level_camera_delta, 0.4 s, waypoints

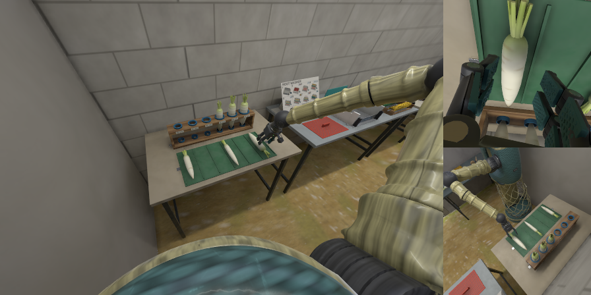R 271 625 723, -16 92 37, -97 -7 -24, 57. Camera 1511, 0 69 72, 100 0 0

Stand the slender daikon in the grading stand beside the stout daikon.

R510503496502483492500
